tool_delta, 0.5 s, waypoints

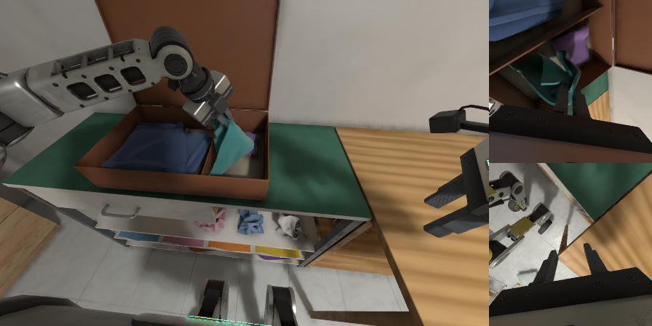R 312 252 116, 0 100 1, 60 -1 80, 50. L -47 262 393, 36 86 36, 60 -51 62, 9. Base. Head 5 48. Camera 452, 0 74 67, 100 0 0

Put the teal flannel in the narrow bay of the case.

R500500500 L504499534489500500496 B500500500
